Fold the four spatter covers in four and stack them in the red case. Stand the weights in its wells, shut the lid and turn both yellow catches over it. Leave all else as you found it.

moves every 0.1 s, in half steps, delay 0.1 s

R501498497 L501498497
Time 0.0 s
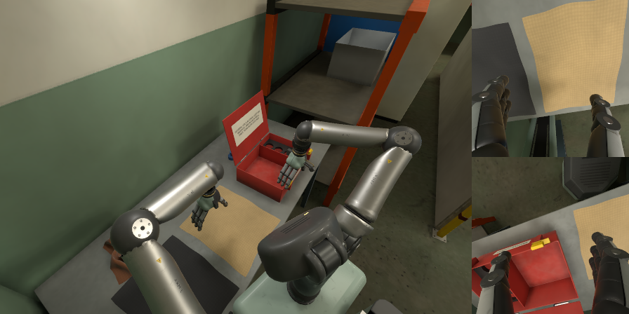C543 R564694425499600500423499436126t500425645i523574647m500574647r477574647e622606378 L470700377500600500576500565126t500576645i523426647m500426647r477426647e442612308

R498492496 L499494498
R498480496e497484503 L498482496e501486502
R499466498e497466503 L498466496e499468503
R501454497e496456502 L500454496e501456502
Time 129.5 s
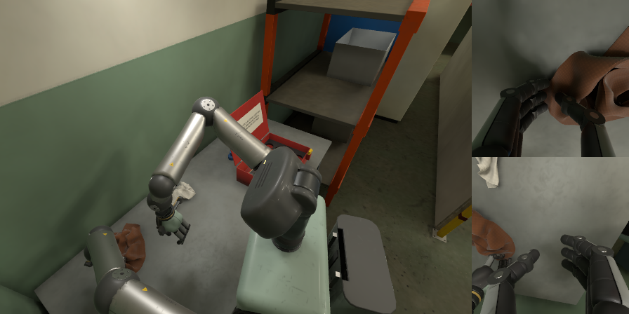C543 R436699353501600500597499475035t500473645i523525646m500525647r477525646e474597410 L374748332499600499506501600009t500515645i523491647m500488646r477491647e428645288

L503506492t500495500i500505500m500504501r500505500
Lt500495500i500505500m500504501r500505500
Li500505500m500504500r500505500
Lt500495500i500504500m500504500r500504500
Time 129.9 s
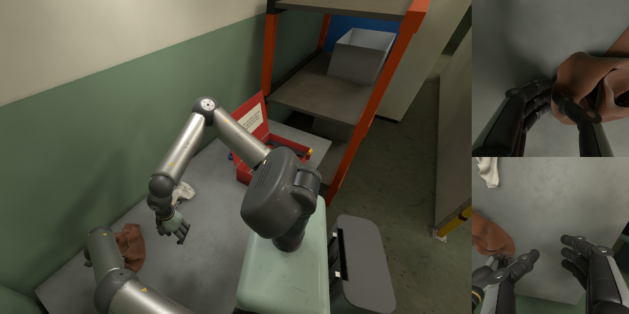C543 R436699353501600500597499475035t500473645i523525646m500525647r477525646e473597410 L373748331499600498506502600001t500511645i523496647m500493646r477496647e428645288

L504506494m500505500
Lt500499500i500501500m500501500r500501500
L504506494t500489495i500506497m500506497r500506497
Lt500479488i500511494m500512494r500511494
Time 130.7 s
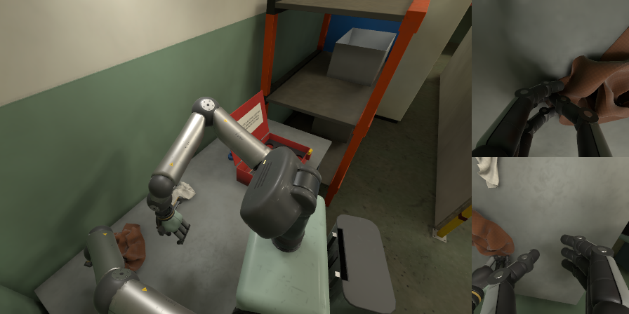C543 R436699353501600500597499475035t500473645i523525646m500525647r477525646e473597410 L373748331499600498506502600000t500504643i523513639m500490647r477513640e428645288

Lt500480487
L504504494
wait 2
L504502494
hold
L504500494e503514503
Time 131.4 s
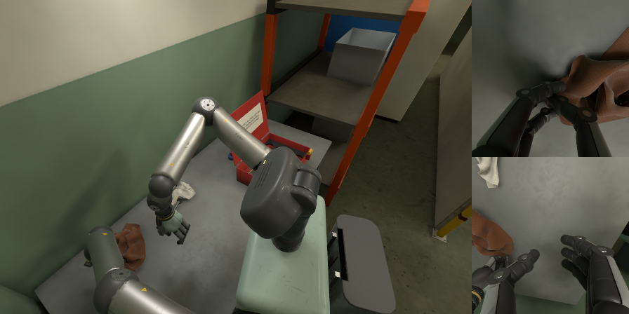C543 R436699353501600500597499475035t500473645i523525646m500525647r477525646e474597410 L374748331499600498506502600000t500503642i523513639m500489647r477513640e428645288

Le504518505
L504498494
hold
hold
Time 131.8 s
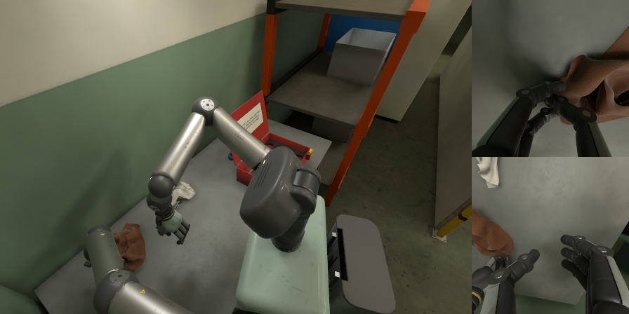C543 R436699353501600500597499475035t500473645i523525646m500525647r477525646e473597410 L374748331500600498506502600000t500502642i523513639m500489648r477513640e428646288

hold
L505492496
L506482498502500499500
L506474498502498499500
L506468498
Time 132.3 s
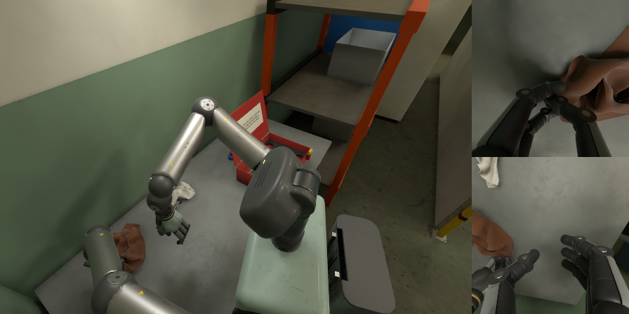C543 R436699353501600500597499475035t500473645i523525646m500525647r477525646e473597410 L374746331500600499506501600000t500502642i523513639m500488648r477513640e427643286

L506464499
L509462501502498499500
L508460499
L506462498
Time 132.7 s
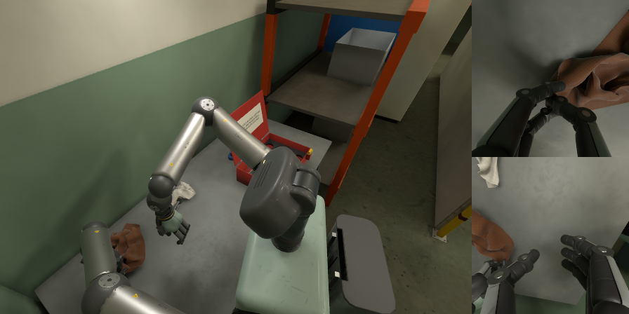C543 R436699353501600500597499475035t500473645i523525646m500525647r477525646e473597410 L375738331500600499504501600000t500501642i523513639m500488648r477513640e426638283

L506464499502498499500
L508468499
L506472498
L504480500
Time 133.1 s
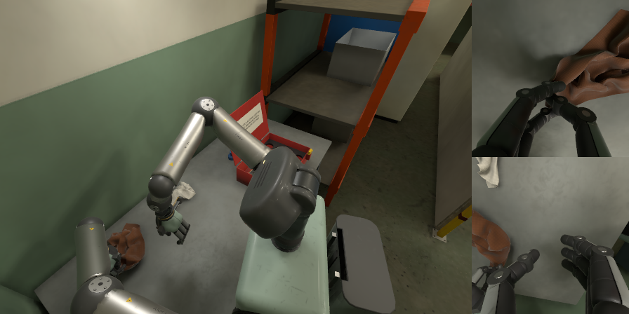C543 R436699353501600500597499475035t500473645i523525646m500525647r477525646e473597410 L376731332500600500503500600000t500501642i523513639m500488648r477513640e425633280

L504488498500498500500
hold
hold
hold
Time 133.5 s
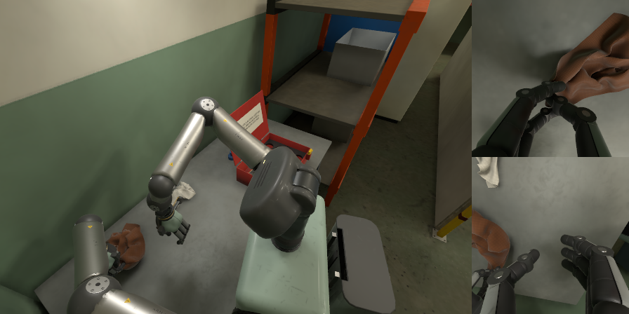C543 R436699353501600500597499475035t500473645i523525646m500525647r477525646e473597410 L376729332501600500502500600000t500501642i523513639m500488648r477513640e425632280

R502496499 L504496498
R502486499e497490499 L504486498e502494510
R502472499e497476497 L504472498e502478510
R503462497e497464497 L504460498e502466510
R503452497e499460498 L504452498e503460507
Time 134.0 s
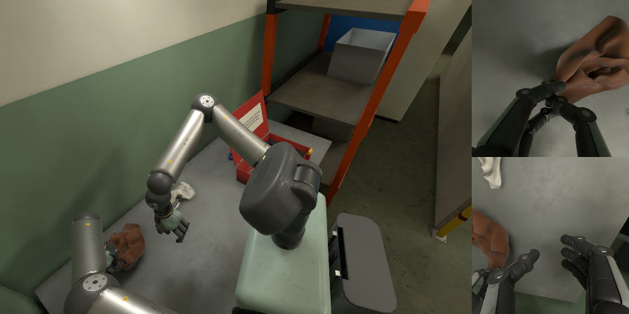C543 R436694353501600500597499475035t500473645i523525646m500525647r477525646e474592410 L376724332501600500502500600000t500501642i523513639m500488648r477513640e425627280

R504446498e502456499 L503446497e502458506
R502452499e499458498 L503452497e502462506
R502456499e497460497 L504456498e501464508
R502456499e497460499 L504458498e502464510
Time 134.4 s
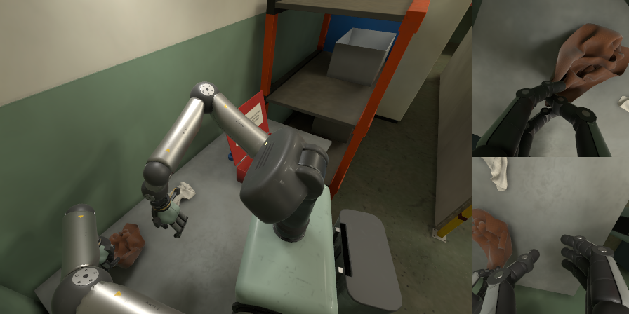C543 R436684353501600500597499475035t500473645i523525646m500525647r477525646e474584410 L376714332500600500502500600000t500501642i523513639m500488648r477513640e425619280

R501456497e497460499 L503456497e502462510
R503456497e497460497 L503456497e503462507
R504460498e497462497 L503458497e501464508
R502456499e497460499 L504456498e501464508
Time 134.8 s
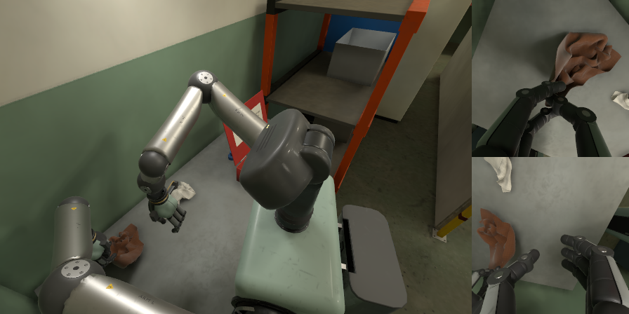C543 R436674353501600500597499475035t500473645i523525646m500525647r477525646e474573410 L376704332501600500503500600000t500501642i523513639m500488648r477513640e425608280

R502456499e497460499 L504456498e502462510
R502456499e497460497 L503456497e502462510
R504458498e497462497 L504458498e501464508
R503464497e495464498 L504462498e501468508
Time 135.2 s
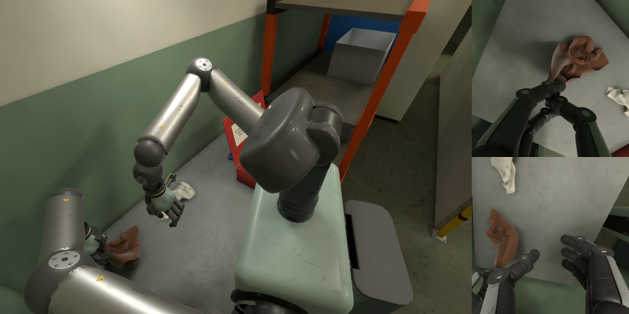C543 R436665353501600500597499475035t500473645i523525646m500525647r477525646e474563410 L376695332501600500502500600000t500501642i523513639m500488648r477513640e425598280

R501474497e492472497 L503474497e502476510
R502488499 L503488497
hold
hold
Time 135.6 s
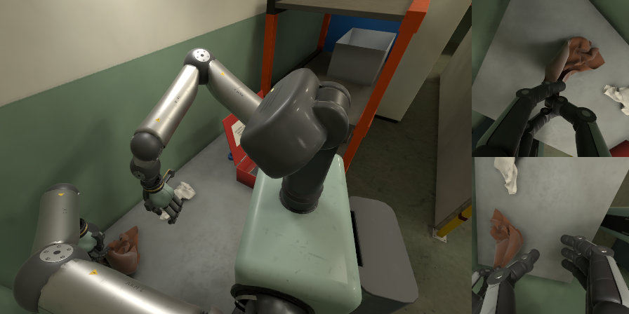C543 R436662353501600500597499475035t500473645i523525646m500525647r477525646e473560410 L376692332501600500503500600000t500501642i523513639m500488648r477513640e425595281

hold
hold
hold
hold
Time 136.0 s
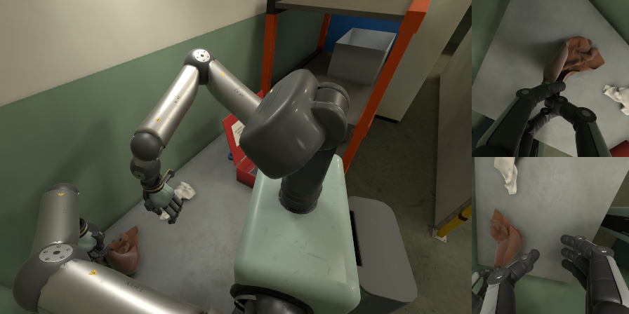C543 R436662353501600500597499475035t500473645i523525646m500525647r477525646e474560410 L376692332501600500503500600000t500501642i523513639m500488648r477513640e425595280

R504502509496500502500t500498500i500502500m500502500r500502500 L507484497500496500500
R507506521490500502500t500495500i500505500m500505500r500505500 L514468496500492500500
R511510537484500504500t500491500i500509500m500509500r500509500 L520452496500488500500
R512512545481500506500t500489500i500511500m500511500r500511500 L523442497500484500500
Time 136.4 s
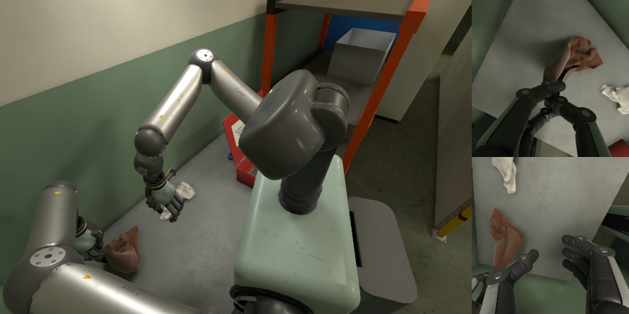C543 R437663357499600494597499475042t500470645i523529646m500529647r477529646e478563418 L378686331500600500497500600000t500501641i523513639m500488648r477513640e424591277

R516516552476500506500t500488500i500512500m500512500r500512500 L526432495500480500500t500483489e503456486
R516518554475498507500t500489500i500510500m500511500r500510500 L527428493498480501500e506448484
R515518555475500507500m500507500r500507500 L527428493498480501500e511444489
R514518553476500506500i500504500 L525430493499478498500e516442496
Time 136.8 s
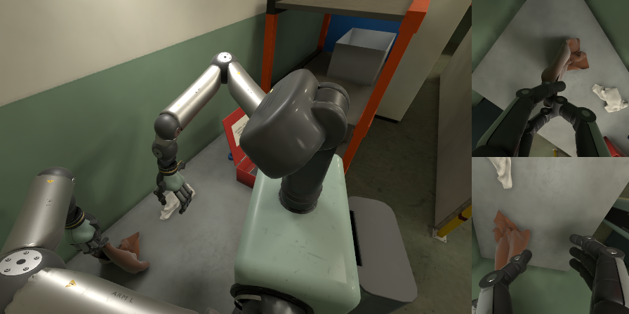C543 R440667369494597475597500475066t500458645i523541646m500541647r477541646e494572437 L383671331499600500482500598000t500501641i523513639m500488648r477513640e425579272

R513518551477500508500 L525430492499478498500e517444495
R512518549477500508500 L527430493500478500500e519444494
R508518540478500505500 L528436495500476500500e520450496
R503520527480500504500 L529446496499472498500e514466498
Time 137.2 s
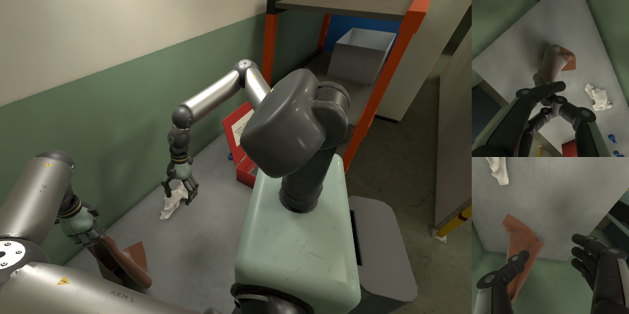C543 R442671379490591461597500475069t500456645i523543646m500542647r477542646e508580446 L387658330499600500467500595000t500501641i523513639m500487649r477513640e428569270

R499520518483500505500e529540518 L529454496499470498500e513472501
R498522512484500504500e525542513 L532458497500468500500e516468497
R498522510482500503500 L532458499500468500500e519466498
R500520511482500503500 L535456500499468498500e520464502
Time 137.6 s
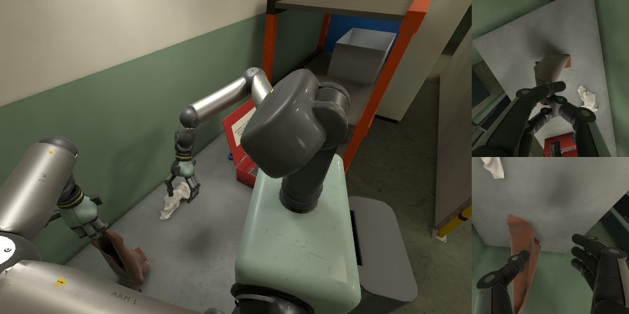C543 R441676383487585449597500476069t500456645i523543646m500542647r477542646e516589450 L394648331499600500446500584000t500500641i523513639m500487649r477513640e432561267

R500520511484500504500 L535456500499468498500e522464501
R500520511484500504500 L535458500500468500500e522468501
R499522509483500505500 L532458499500468500500e519474498
R498522510483500505500 L530458500500470500500e518474501
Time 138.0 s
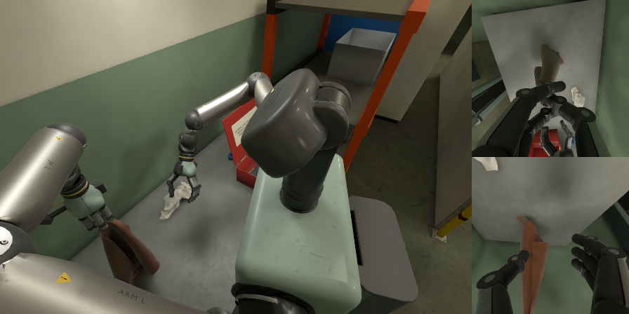C543 R441682387484576437597500476069t500456645i523543646m500542647r477542646e520595452 L402638332500600500425500567000t500500641i523513639m500487649r477513640e437551266

R498520512484502504500 L530458500500470500500e523470503
R498522512484502504500 L533458501499468498500e526470504
R500522511482500503500 L535458500499468498500e526470504
R500520511483500505500e497526499 L533458501500468500500e522476501
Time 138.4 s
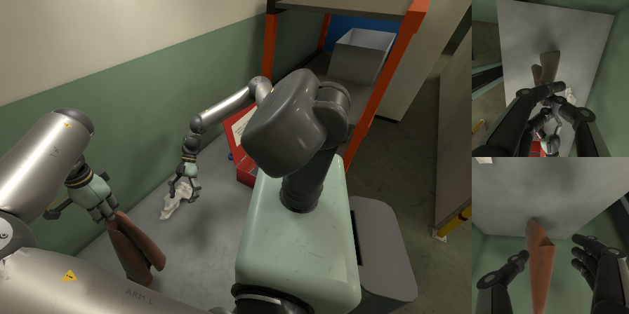C543 R440687390482567428597500475069t500456645i523543646m500542647r477543646e522599452 L408629332500600500412500547000t500500641i523513639m500487649r477513640e443544265

R499520509484500504500e498528501 L530460500500470500500e522478501
R499518507486500504500e496524500 L528464499500474500500m500523490e525476502
R498514505490500502500 L521472498500478500500e519482503
R500510504493500503500 L516480497500484500500
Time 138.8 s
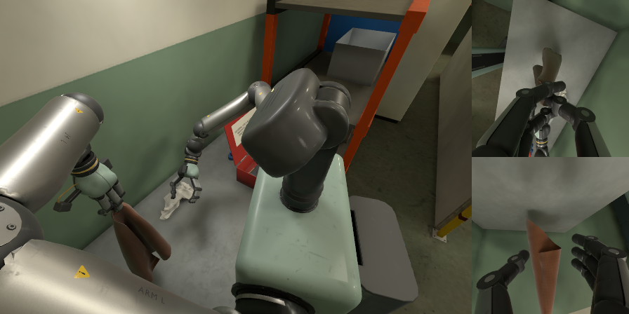C543 R440691392481559422597500476069t500456645i523543646m500542647r477543646e521604452 L414621333500600500404500528000t500500641i523513639m500487649r477513640e448539264

L510488498
L505494496501498497500
hold
L500498496500500500500
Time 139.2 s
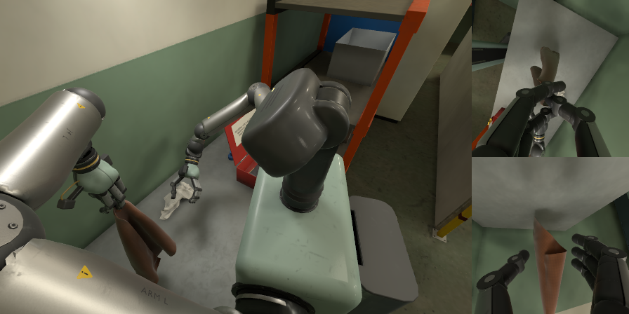C543 R440692392480558421597500476069t500456645i523543646m500542647r477543646e521605452 L415620333501600500403501525000t500500641i523513639m500487649r477513640e448539264

hold
hold
hold
R502498495 L503498497
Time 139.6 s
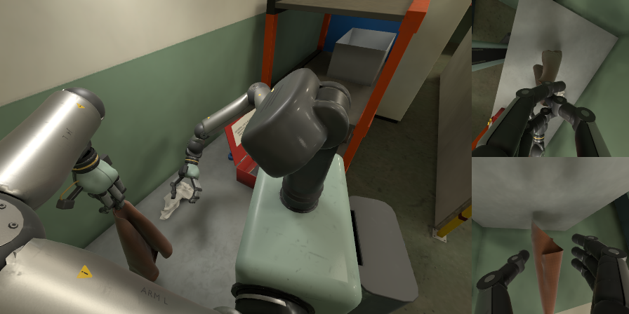C543 R440692392480558421597500476069t500456645i523543646m500542647r477543646e521605452 L414620333500600500403500525000t500500641i523513639m500487649r477513640e448538264

hold
hold
hold
hold
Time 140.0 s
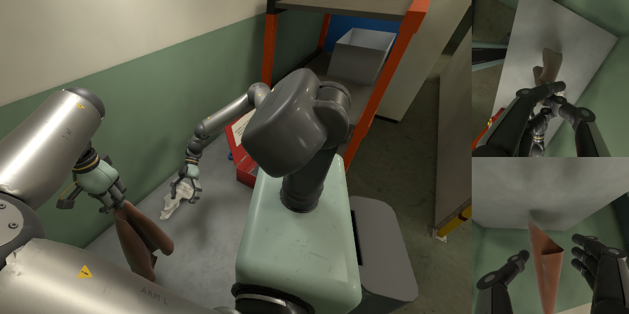C543 R440692392480558421597500476069t500456645i523543646m500542647r477543646e521605452 L414620333500600500403500525000t500500641i523513639m500487649r477513640e448538264

B497499494
B490497481
B481495464
B474493450
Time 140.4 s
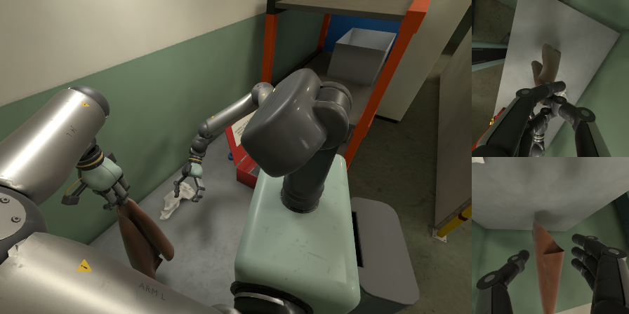C543 R448692397476558422596500470069t500456645i523543646m500542647r477543646e535605453 L419621340501600500405501530000t500500641i523513639m500487649r477513640e450538270

R513494501498502501500 B469492440
B466491435
B465491434
B469492440
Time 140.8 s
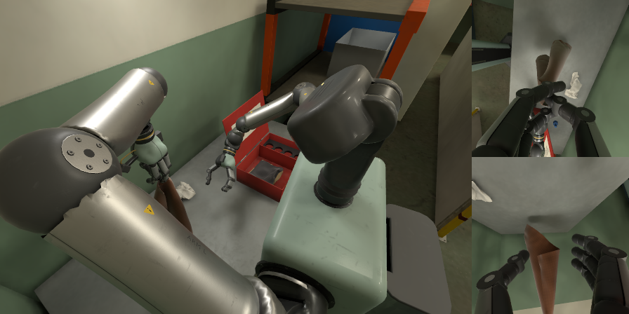C543 R484691413460557428588500452069t500456645i523543646m500542647r477543646e578605451 L446619362500600500412500548000t500500641i523513639m500487649r477513640e460538286

L492502492 B474494449
B481495462
B490497480
hold
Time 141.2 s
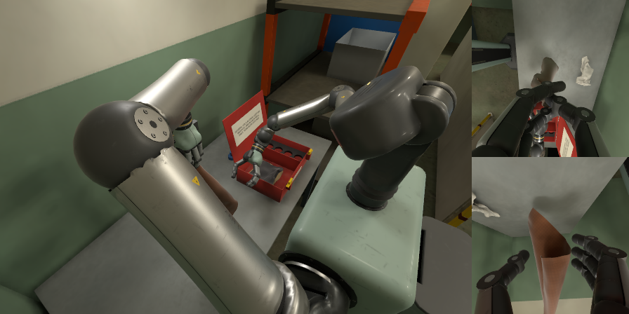C543 R506691418452557433582500442069t500456645i523543646m500542647r477543646e603605445 L461620372500600500419500558000t500500641i523513639m500487649r477513640e467539296

hold
hold
hold
hold
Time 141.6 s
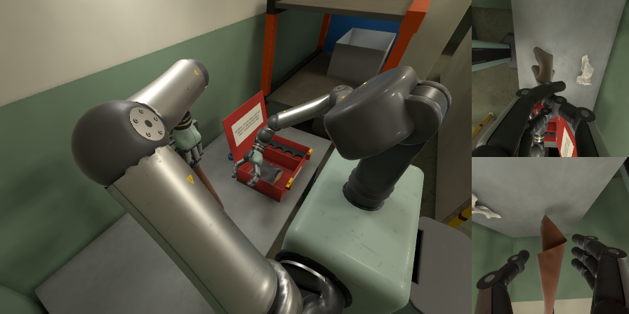C543 R504692418453557433582500442069t500456645i523543646m500542647r477543646e603605445 L459620373501600500418501558000t500500641i523513639m500487649r477513640e467539296

hold
hold
hold
hold
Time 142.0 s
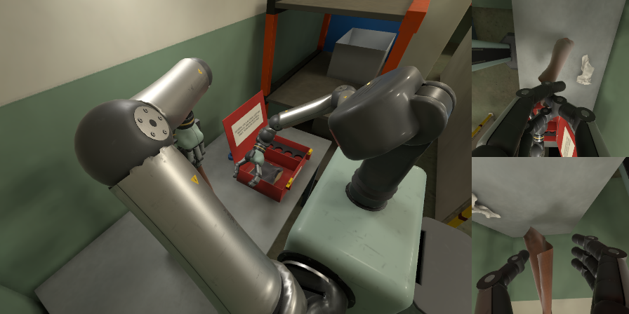C543 R505691418452557433582500442069t500456645i523543646m500542647r477543646e603605445 L461620372500600500418500558000t500500641i523513639m500487649r477513640e467538296

hold
hold
hold
hold
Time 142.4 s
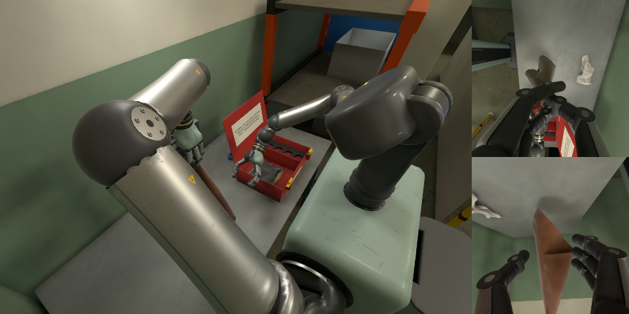C543 R505692418453557433582500442069t500456645i523543646m500542647r477543646e603605445 L461620372500600500418500558000t500500641i523513639m500487649r477513640e467538296

hold
L500498496
hold
hold
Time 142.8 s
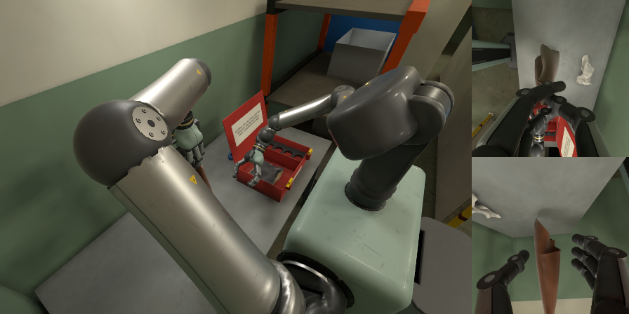C543 R505692418453557433582500442069t500456645i523543646m500542647r477543646e603605445 L461620372500600500418500558000t500500641i523513639m500487649r477513640e467538296

hold
hold
hold
hold
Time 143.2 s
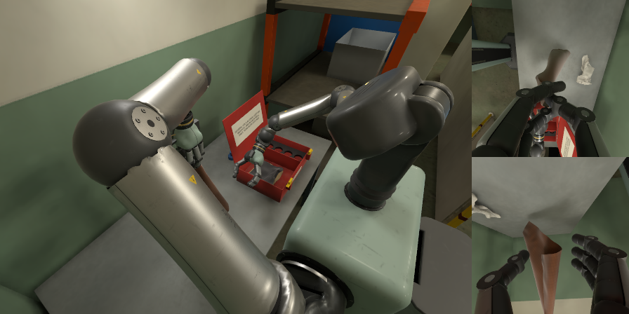C543 R505691418453557433582500442069t500456645i523543646m500542647r477543646e603605445 L461620372500600500418500558000t500500641i523513639m500487649r477513640e467538296

R501498497
hold
hold
hold
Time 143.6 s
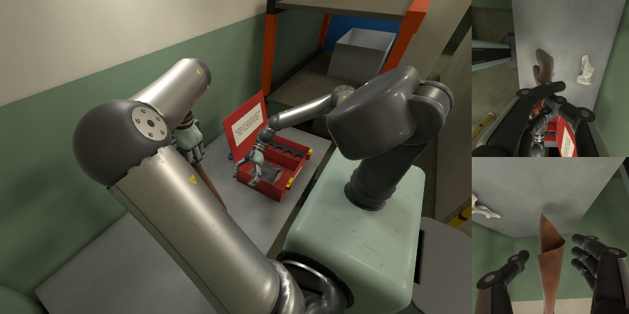C543 R505692418453557433582500442069t500456645i523543646m500542647r477543646e603605445 L461620372500600500418500558000t500500641i523513639m500487649r477513640e467538296

hold
hold
hold
hold
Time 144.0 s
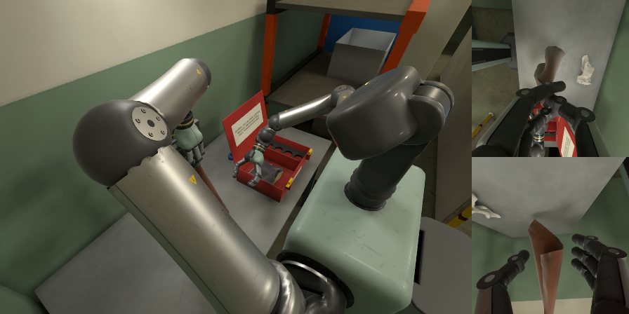C543 R505692418453557433582500442069t500456645i523543646m500542647r477543646e603605445 L461620372500600500418500558000t500500641i523513639m500487649r477513640e467538296

hold
hold
hold
hold
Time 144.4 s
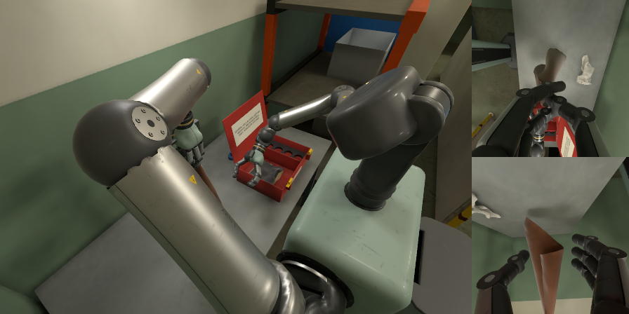C543 R505692418453557433582500442069t500456645i523543646m500542647r477543646e603605445 L461620372500600500418500558000t500500641i523513639m500487649r477513640e467538296

hold
hold
hold
hold
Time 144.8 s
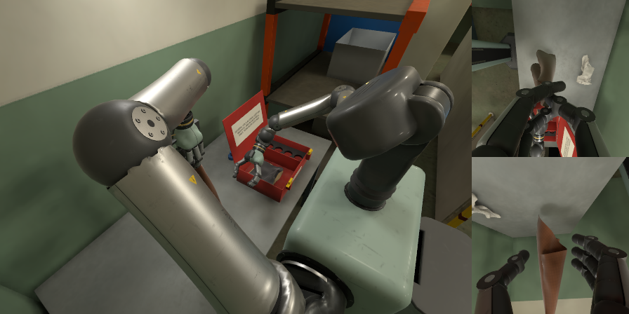C543 R505692418453557433582500442069t500456645i523543646m500542647r477543646e603605445 L461620372500600500418500558000t500500641i523513639m500487649r477513640e467538296

hold
hold
hold
hold
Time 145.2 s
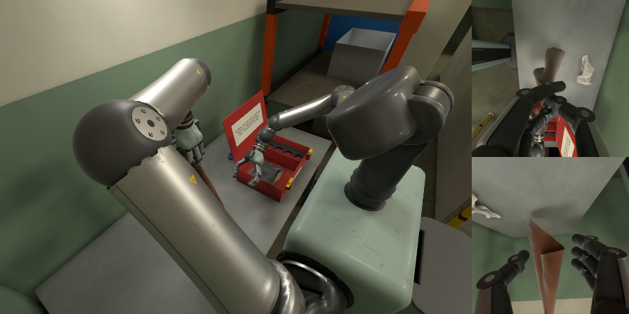C543 R505692418453557433582500442069t500456645i523543646m500542647r477543646e603605445 L461620372500600500418500558000t500500641i523513639m500487649r477513640e467538296

hold
hold
hold
hold
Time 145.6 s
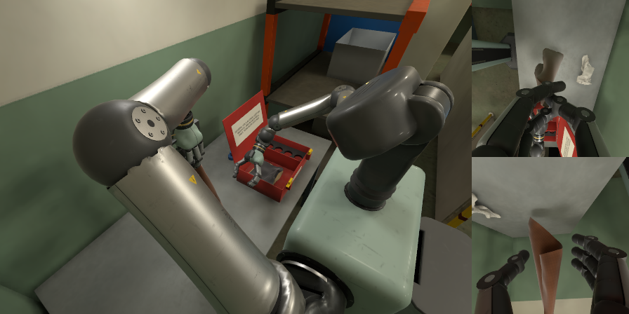C543 R505692418453557433582500442069t500456645i523543646m500542647r477543646e603605445 L461620372500600500418500558000t500500641i523513639m500487649r477513640e467538296

hold
hold
hold
hold
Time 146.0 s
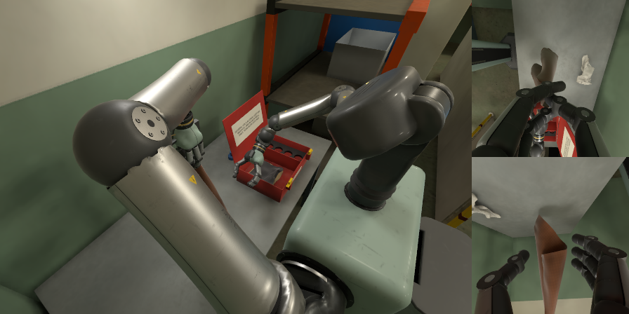C543 R505692418453557433582500442069t500456645i523543646m500542647r477543646e603605445 L461620372500600500418500558000t500500641i523513639m500487649r477513640e467538296

hold
hold
hold
hold
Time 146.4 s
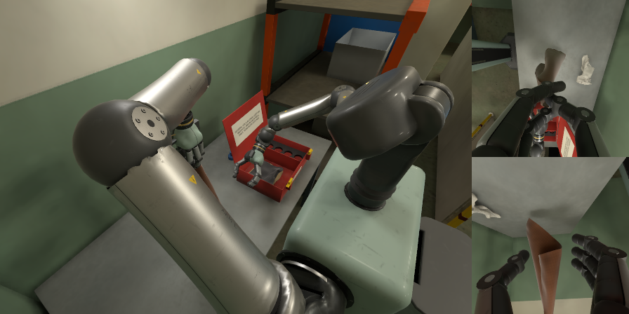C543 R505692418453557433582500442069t500456645i523543646m500542647r477543646e603605445 L461620372500600500418500558000t500500641i523513639m500487649r477513640e467538296

hold
hold
hold
hold
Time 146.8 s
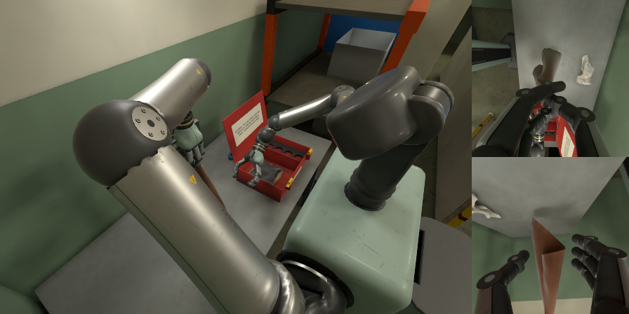C543 R505692418453557433582500442069t500456645i523543646m500542647r477543646e603605445 L461620372500600500418500558000t500500641i523513639m500487649r477513640e467538296

hold
hold
hold
hold
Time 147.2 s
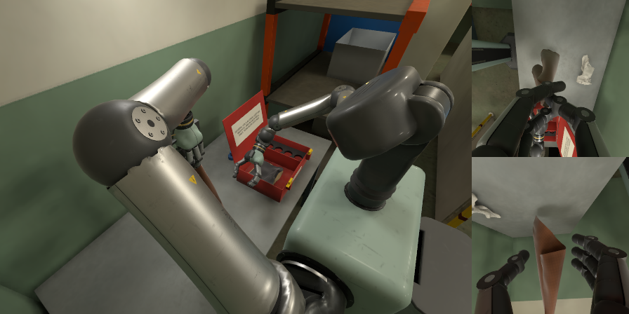C543 R505692418453557433582500442069t500456645i523543646m500542647r477543646e603605445 L461620372500600500418500558000t500500641i523513639m500487649r477513640e467538296

hold
hold
hold
hold
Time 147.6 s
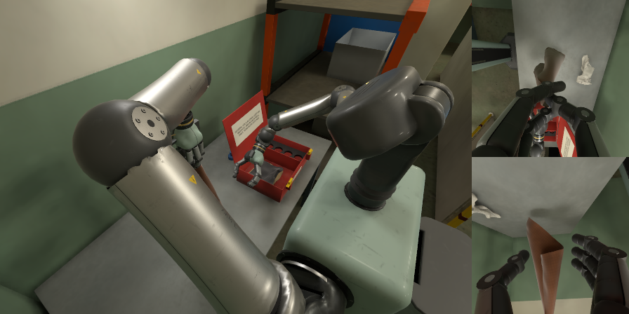C543 R505692418453557433582500442069t500456645i523543646m500542647r477543646e603605445 L461620372500600500418500558000t500500641i523513639m500487649r477513640e467538296

hold
hold
hold
hold
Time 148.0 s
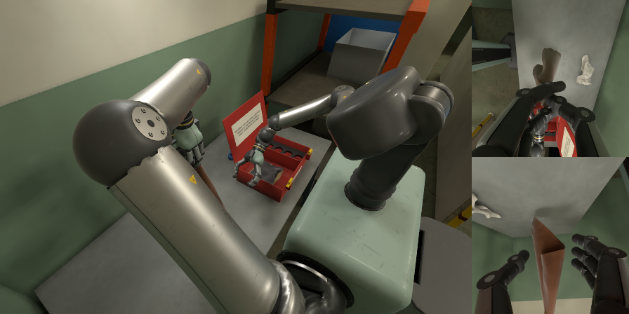C543 R505692418453557433582500442069t500456645i523543646m500542647r477543646e603605445 L461620372500600500418500558000t500500641i523513639m500487649r477513640e467538296

hold
hold
hold
hold
